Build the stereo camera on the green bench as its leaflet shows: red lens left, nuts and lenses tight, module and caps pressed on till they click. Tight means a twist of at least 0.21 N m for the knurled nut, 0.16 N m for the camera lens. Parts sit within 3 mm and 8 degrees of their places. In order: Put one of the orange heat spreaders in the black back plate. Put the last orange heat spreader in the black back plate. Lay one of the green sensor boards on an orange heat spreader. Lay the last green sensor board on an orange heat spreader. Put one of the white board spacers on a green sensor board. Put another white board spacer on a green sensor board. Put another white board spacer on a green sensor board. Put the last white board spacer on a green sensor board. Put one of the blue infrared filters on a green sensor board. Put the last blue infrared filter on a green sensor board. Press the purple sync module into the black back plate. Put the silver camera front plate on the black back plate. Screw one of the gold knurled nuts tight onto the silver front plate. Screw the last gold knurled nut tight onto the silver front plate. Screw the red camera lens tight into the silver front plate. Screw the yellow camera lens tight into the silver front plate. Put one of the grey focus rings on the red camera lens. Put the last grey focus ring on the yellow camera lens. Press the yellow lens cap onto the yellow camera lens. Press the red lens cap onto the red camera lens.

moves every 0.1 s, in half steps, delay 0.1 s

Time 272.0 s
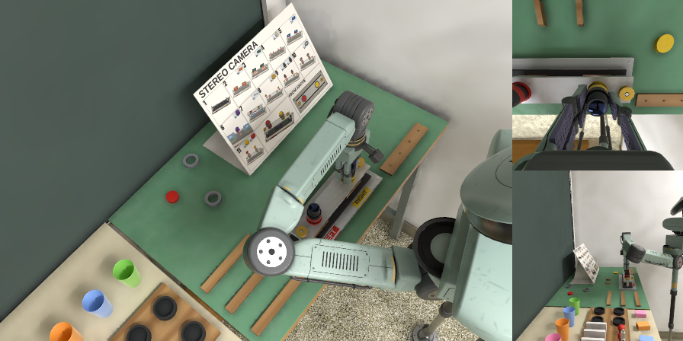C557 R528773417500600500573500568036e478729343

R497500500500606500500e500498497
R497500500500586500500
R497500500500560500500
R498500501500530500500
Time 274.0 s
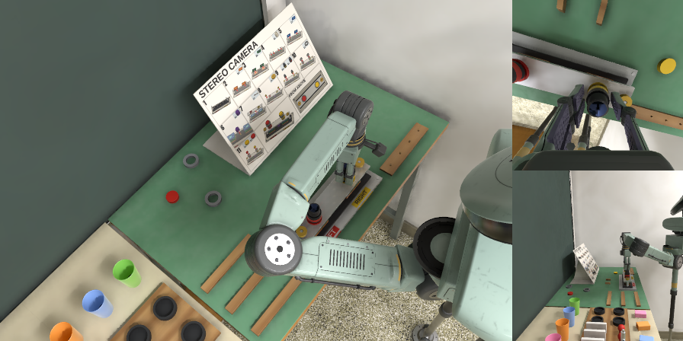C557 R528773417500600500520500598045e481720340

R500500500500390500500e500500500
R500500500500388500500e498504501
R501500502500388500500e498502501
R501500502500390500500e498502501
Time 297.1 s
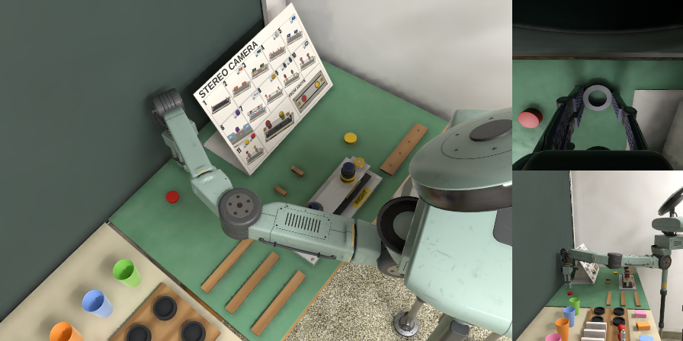C557 R415794449500600500564500577046e462741372

hold
hold
R500486500
R502470499
R512456487
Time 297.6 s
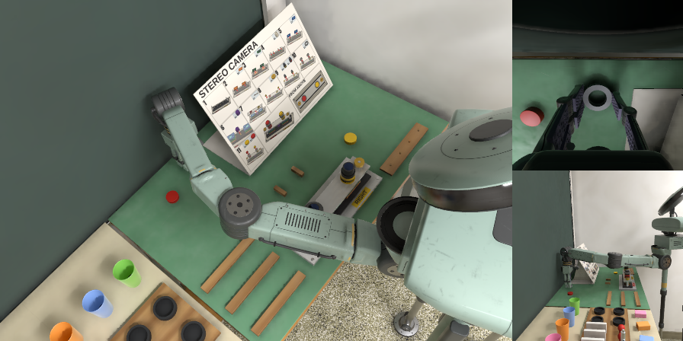C557 R415792449500600500564500577046e462740372

R526450472
R545448454
R560454438
R571462426
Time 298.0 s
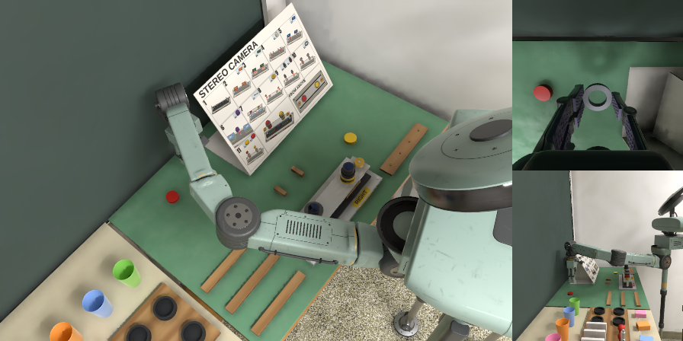C557 R423781442499600500564501577046e462735363

R577468424
R579472427
R581474431
R590472439
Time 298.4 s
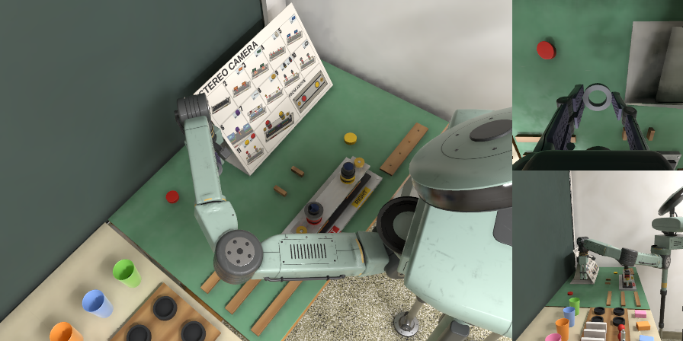C557 R439775426498600501564500577046e463730342

R595472451
R601472464
R604472474
R603472482
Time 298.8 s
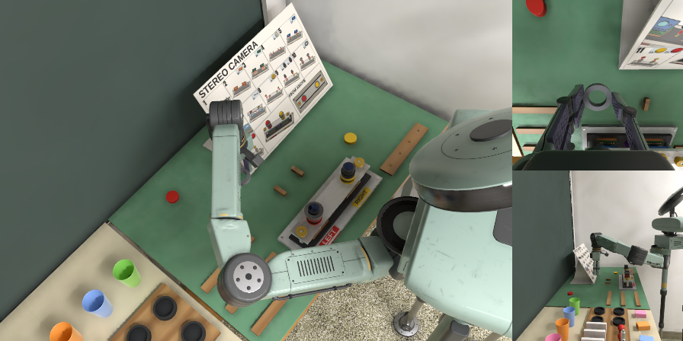C557 R460768416498600501564501577046e467727328

R607472490
R608474497
R608474503
R609474507
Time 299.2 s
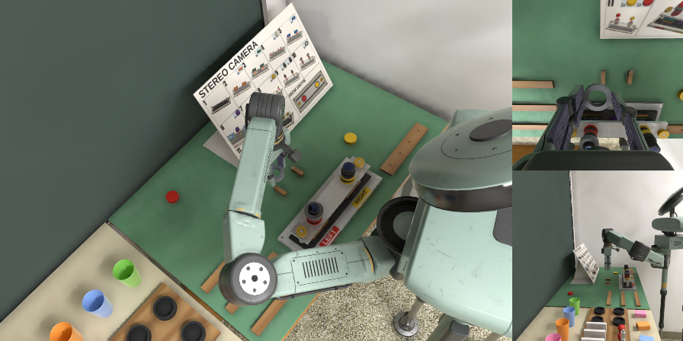C557 R483762414499600500564501577046e469721326

R610474509e510458531
R609476507e508462538
R609478507e494484555
R604484508e492490565
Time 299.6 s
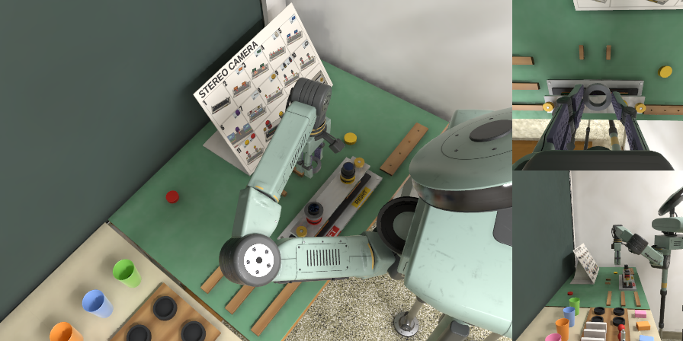C557 R507757416498600500564501577046e471712333

R596494507e489502573
R575510504e491506560
R552522505e497500539
R528524502
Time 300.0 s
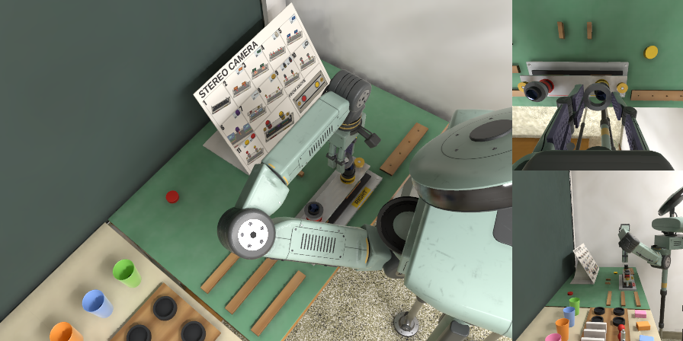C557 R525757417499600500564501577046e469711347

R511518501
R501512502e492516507
R500506500e489522512
R500502500e489522515
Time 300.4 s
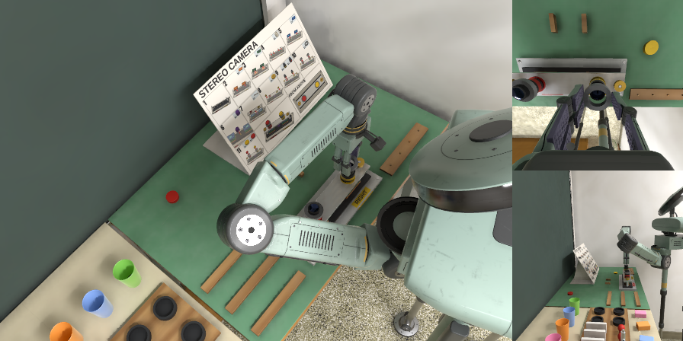C557 R528761417500600500564500577046e469713350

R500502500e490518513
Re494512508
hold
hold
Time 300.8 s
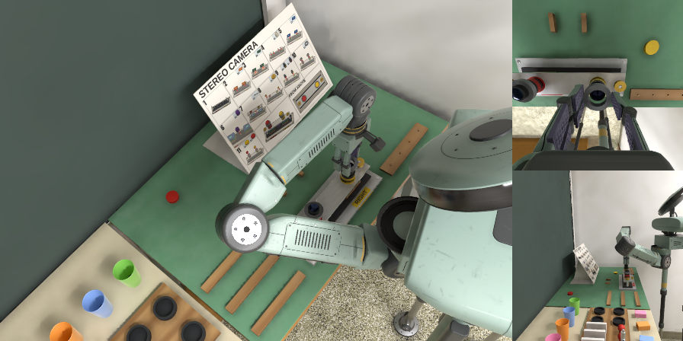C557 R528761417500600500564500577046e467717352

R500506500
R502512499
R502514499
R500512500
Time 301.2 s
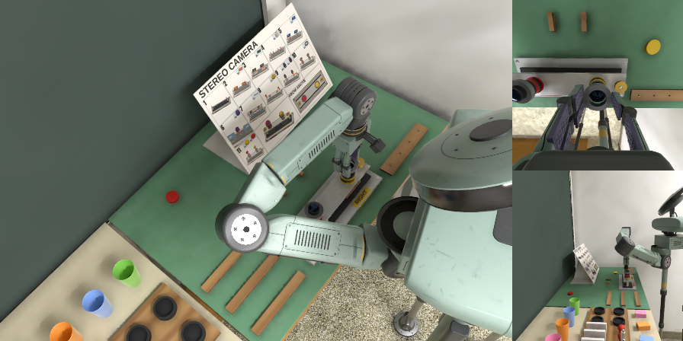C557 R528763417500600500564500577046e466717352

R500516500
R500522500
R500522500
R500514500
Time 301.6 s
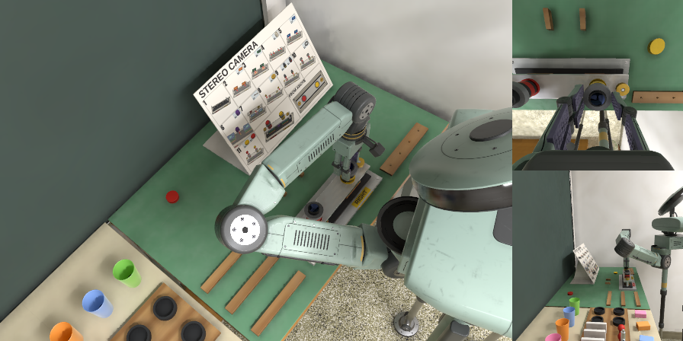C557 R528767417500600500564500577046e466719353

hold
R500502500
hold
hold
R500500500500500500515
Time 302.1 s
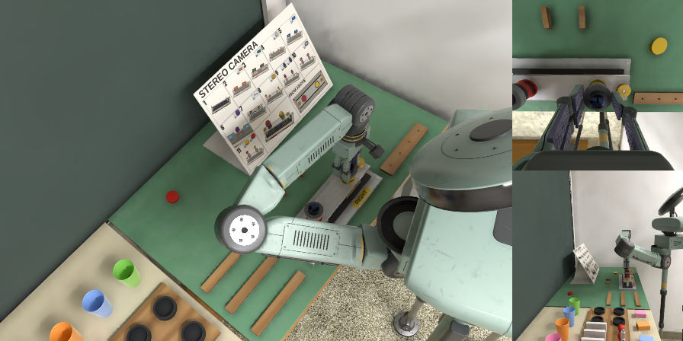C557 R528768417500600500564500577046e465719353

R500500500500500500512
hold
hold
hold
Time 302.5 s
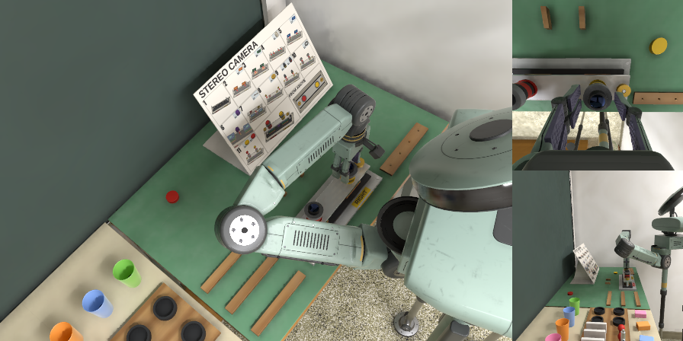C557 R528768417500600500564500577058e465719353

hold
R500488500
R500472500
R500456503500494500500
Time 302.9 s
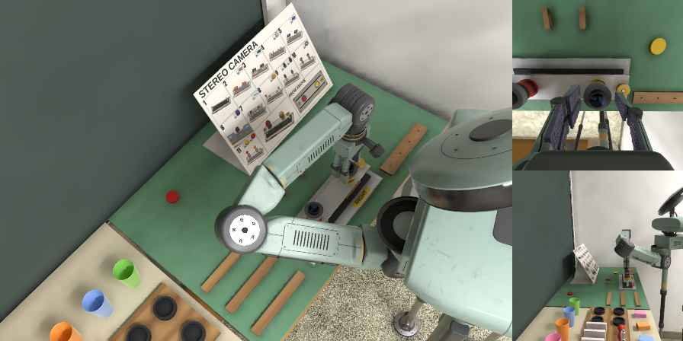C557 R528765417500600500564500577058e466718353

R501448510500488500500
R505458527500482500500
R508480546500478500500e511482543
R511506565499474498500e506498566
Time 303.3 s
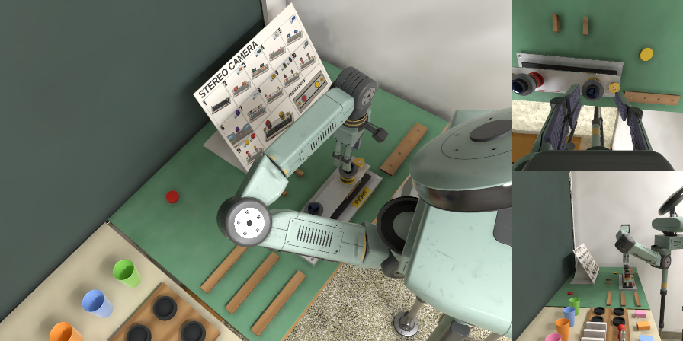C557 R528757421500600500556500583058e468713354

R514524578500468500500e505512583
R513534583501464502500e506518587
R514540580500464500500e510514576
R515546582502464499500e510528579
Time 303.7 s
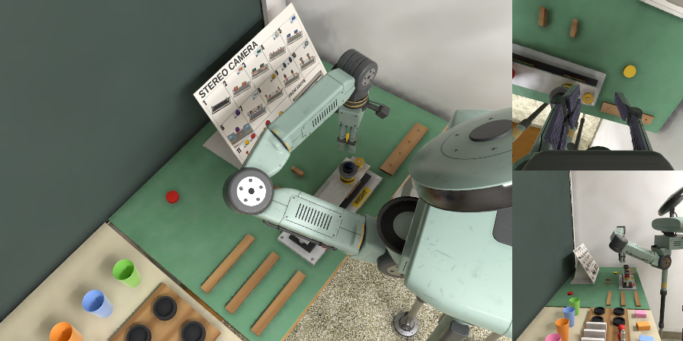C557 R531762438500600499534501594058e470715371

R515550579503464500500e511532572
R511556572503464500500e517520559
R511560565503464500500
R508560546503470500500
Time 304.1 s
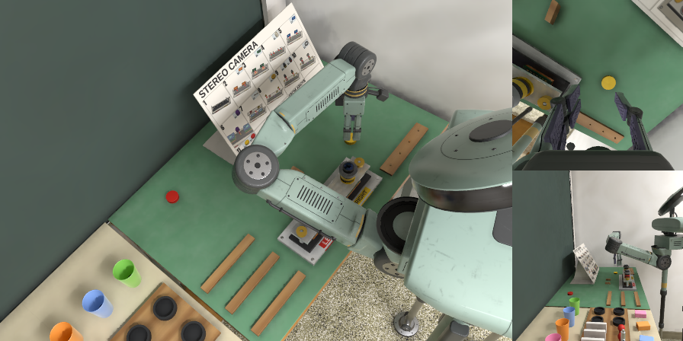C557 R534774454500600499507501600058e473720387

R505558530503476500500
R502542514503486500500
R500526503500492500500
R500512500
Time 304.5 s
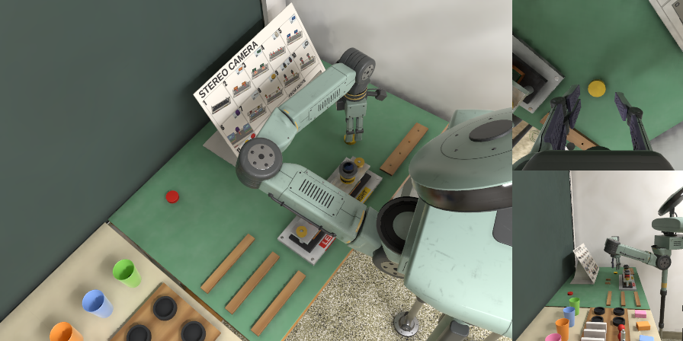C557 R535784460500600500492500600058e474723393

R500506500
hold
hold
hold
R499510498
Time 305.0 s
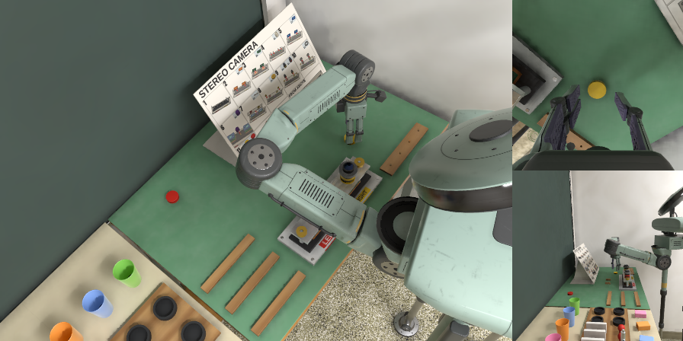C557 R535786460500600499491501600058e474723393

R500520497
R500530497
R500534500
R500526500503500500500
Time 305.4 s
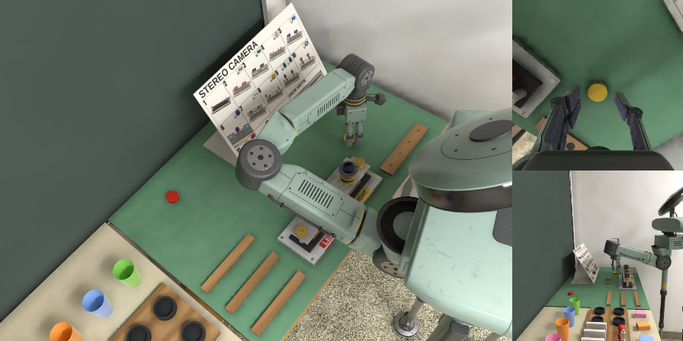C557 R535790459500600499491501600058e474725393

R500514500
R500506500500500500500
hold
hold
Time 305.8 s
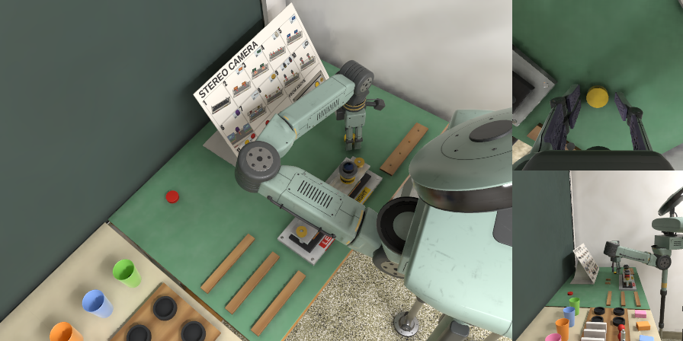C557 R535794459500600500491500600058e473727394

R500500500500500500469
hold
hold
hold
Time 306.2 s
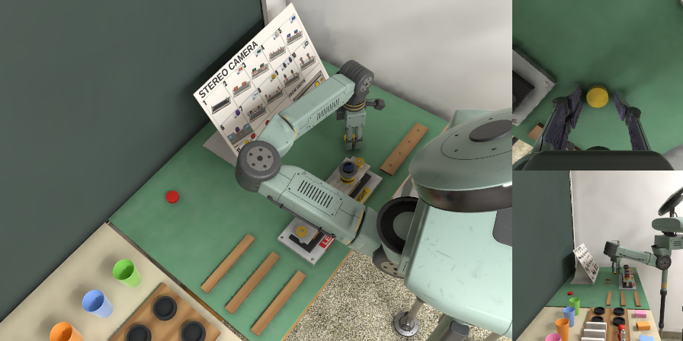C557 R535794459500600500491500600051e473727394

hold
hold
hold
hold
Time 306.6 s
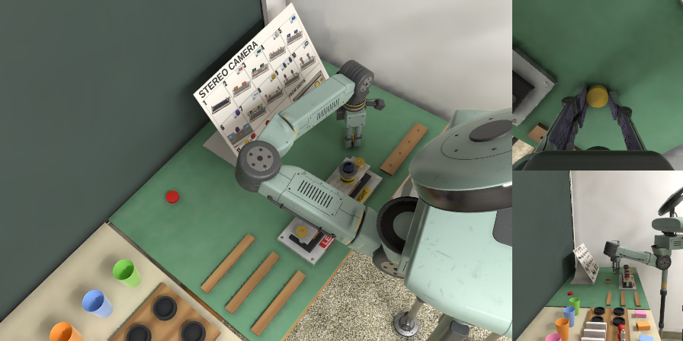C557 R535794459500600500491500600036e473727394

hold
hold
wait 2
R500488500
R500470497
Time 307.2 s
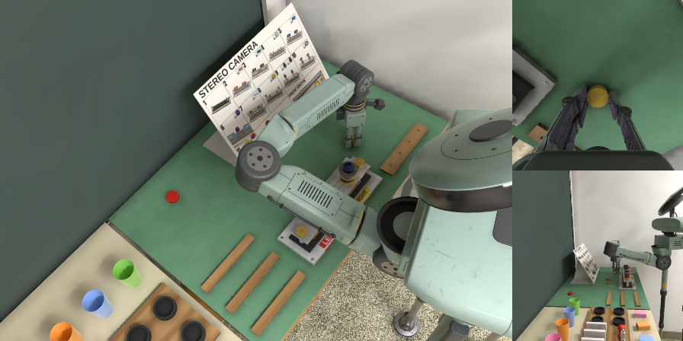C557 R535794459500600500491500600035e473727394

R497446484
R493428467
R490422445
R489424428
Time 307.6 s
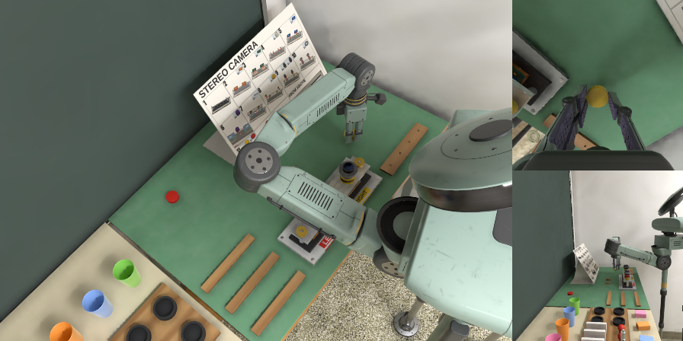C557 R534783456500600501491500600035e473722389

R488430418
R487434414
R486434412
R486438412
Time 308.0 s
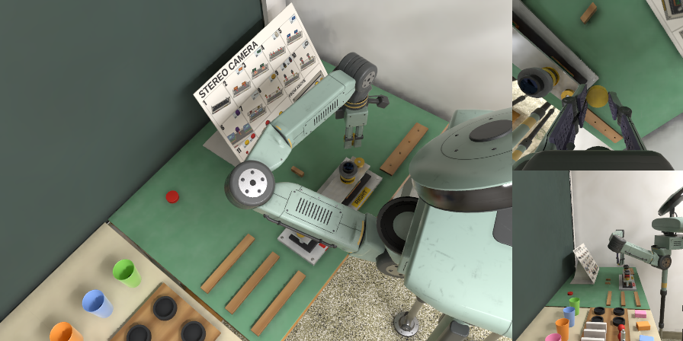C557 R532767439500600501491499600035e470715373

R486452420
R488468431
R491494447
R493516464
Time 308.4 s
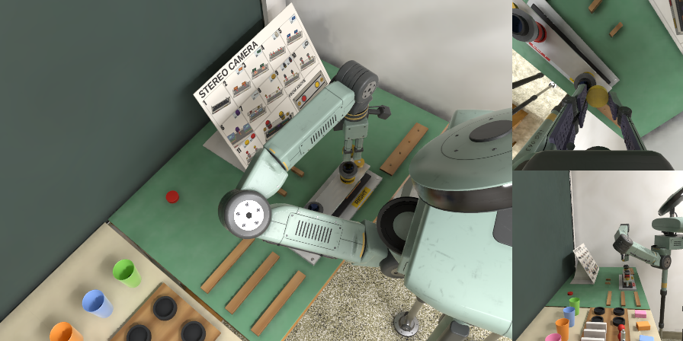C557 R529756422500600501491499600035e468714357

R497522481
R500520494
R499514498
R500506500
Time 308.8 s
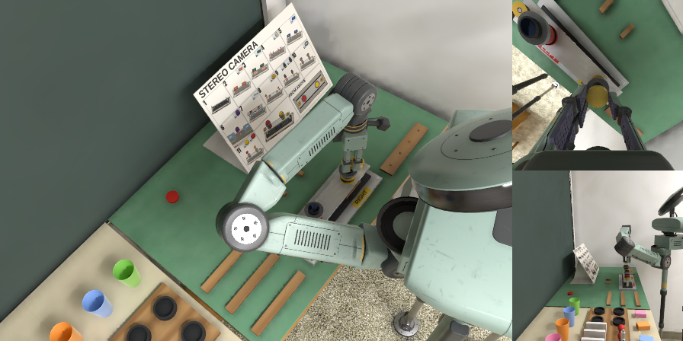C557 R528760417500600500491500600035e466717353

R500502500
R500502500
hold
hold
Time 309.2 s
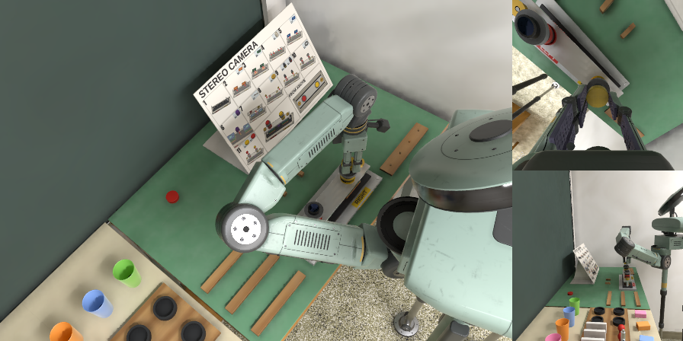C557 R528761417500600500491500600035e466718353

hold
R500502500500500503500
R500504500501500507500
R501506502499500508500
R501508502499500508500
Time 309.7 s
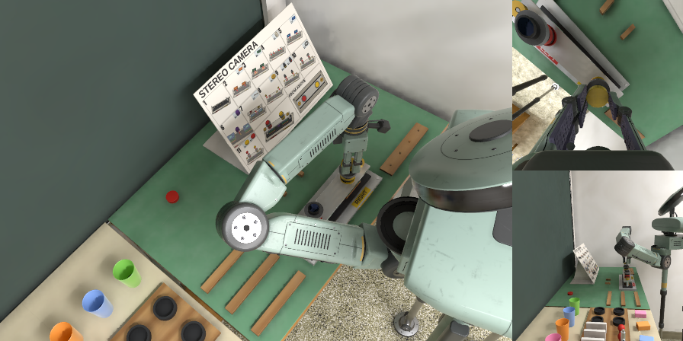C557 R528761417497600500491500600035e467717354

R502510499500500506500
R502512499
R500512500
R500512500
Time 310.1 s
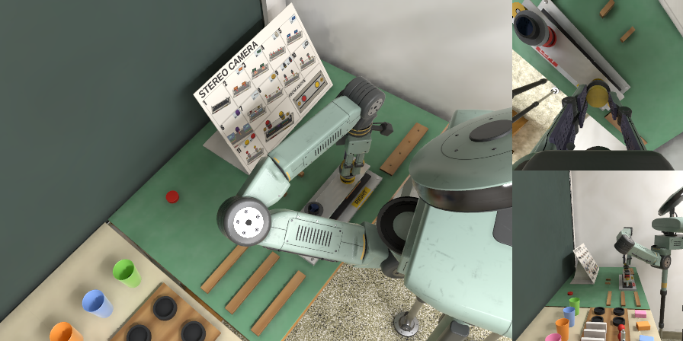C557 R528763417493600500491500600035e468715355

R500510500
R500508500
R500506500
hold
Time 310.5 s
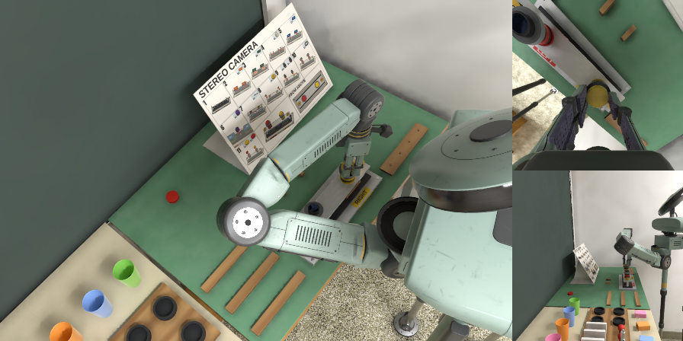C557 R528765417494600500491500600035e467716355

hold
R499502498
R499498498
hold
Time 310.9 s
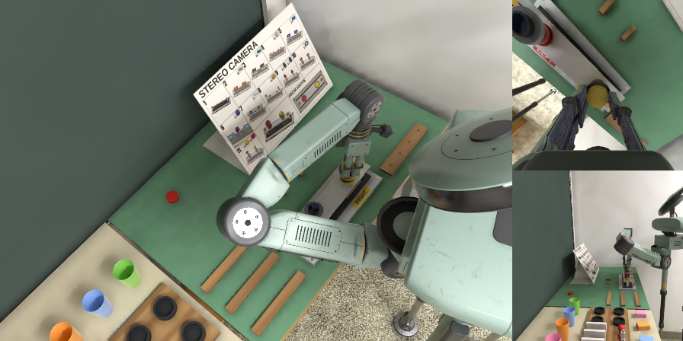C557 R528765417494600500491500600035e467716355

hold
hold
R500496500498500501515
R500496500498500501512
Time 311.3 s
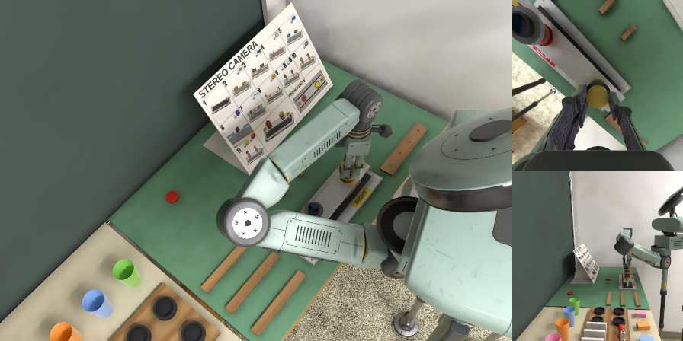C557 R528765417494600500491500600035e467716355

hold
R500500500
hold
hold
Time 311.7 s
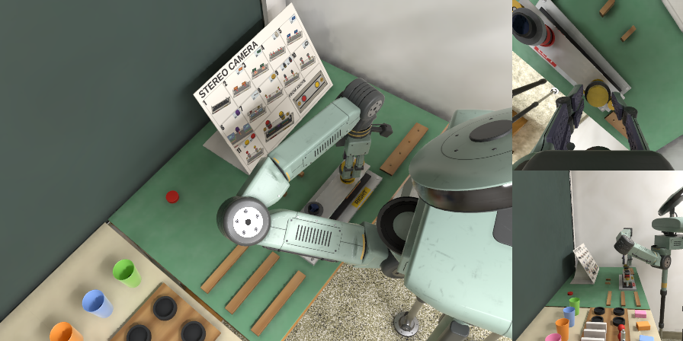C557 R528765417493600499491500600048e467715355

hold
hold
R500488500
R499474498
R489464499500504500500
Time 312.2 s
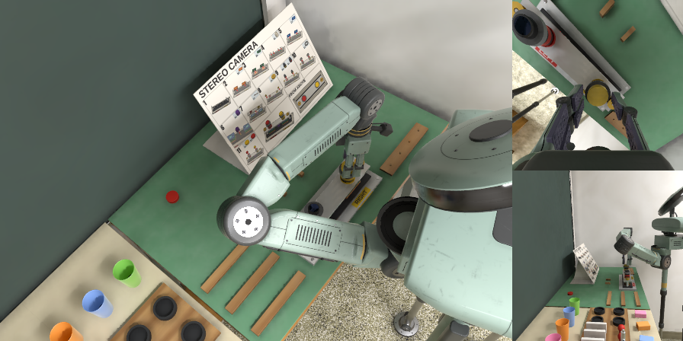C557 R528763417493600499491500600048e468715355

R472464501500508500511
R443476501500510497500
R418490502499512498500
R400502504500514500500e492528441
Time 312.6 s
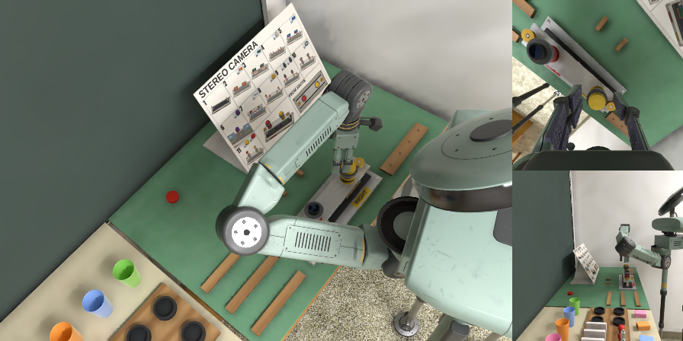C557 R519756417495600500497500600056e466717352

R395512503500516500500e504506425
R395516500500518500500e510500431
R392518500500518500500e512498440
R392520503500516500500e506508455
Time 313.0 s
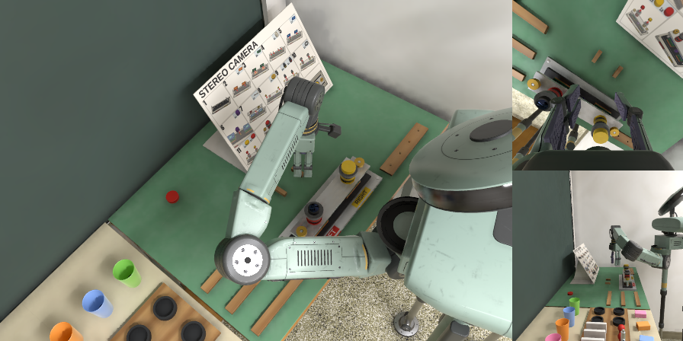C557 R496759417496600500510500599058e466722338

R389520503501516502500e501520470
R393520502501516502500e503508476
R393520502500516500500e504500483
R391520501500516500500
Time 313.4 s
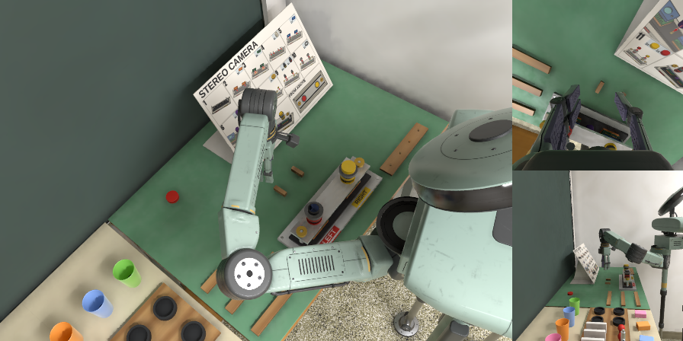C557 R472763418497600501522500597059e467724330

R392522503500516500500
R392522503501516502500e498500507
R392520503500516503500e501490510
R392518503500518503500e493504522
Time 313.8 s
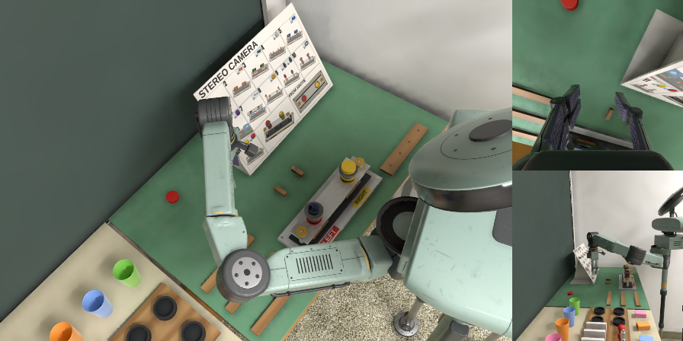C557 R449768418499600501534500594059e466727330

R390520504500518500500
R389522503500516500500
R393524502500516503500
R395530503500516503500
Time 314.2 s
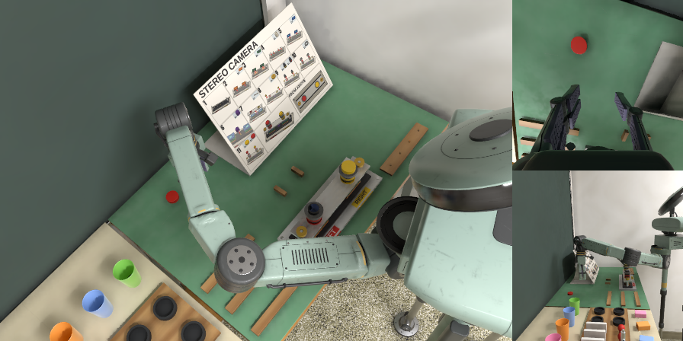C557 R425772418500600501546499589058e464729337

R400536504500516503500
R422544504498514501500
R444544503500512503500
R471538503
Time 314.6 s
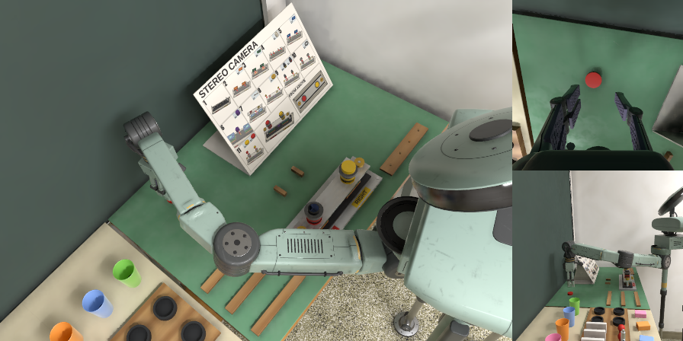C557 R407781418501600500555500583059e461734348

R489526502500502503500
R498512501
hold
R501502502
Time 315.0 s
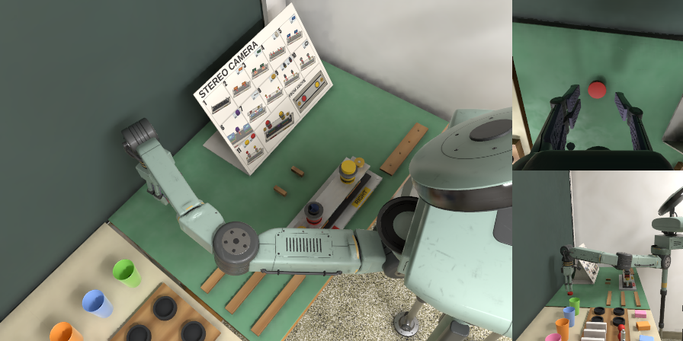C557 R404785419500600500557500582059e461737350

hold
hold
hold
R500510500
R500520500
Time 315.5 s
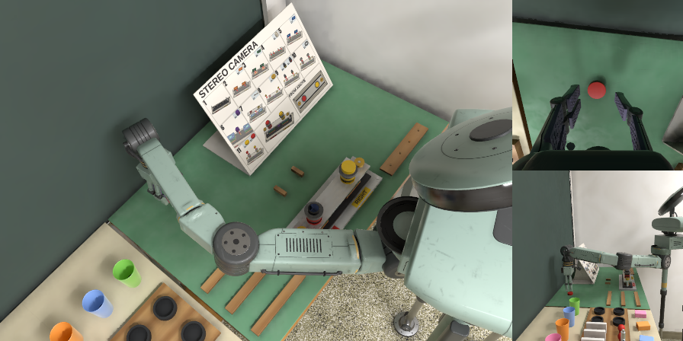C557 R404786419500600500557500582059e461737349

R499530498
R499534498
R500526500
R500516500
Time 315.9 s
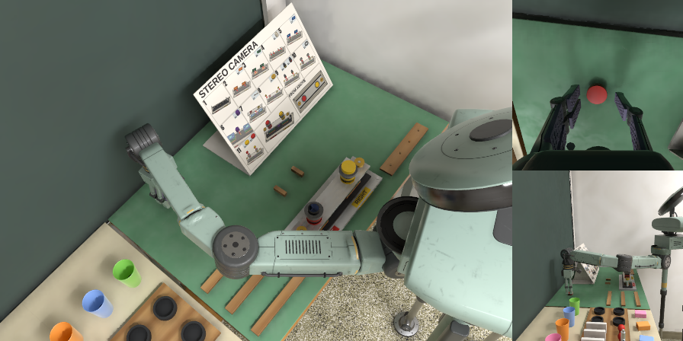C557 R404791419500600500557500582059e460740349

R500508500
hold
hold
R500498500500502500469
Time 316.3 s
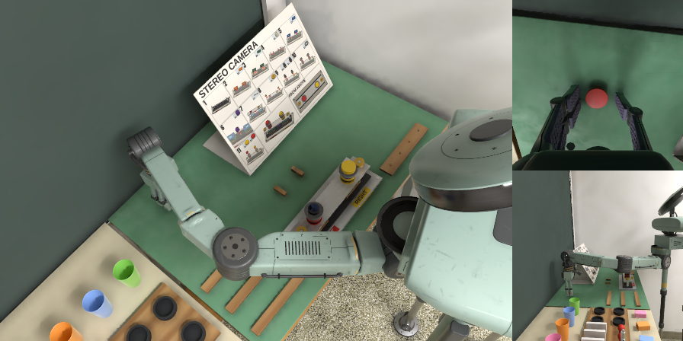C557 R404794419500600500557500582059e460741348

hold
hold
hold
hold
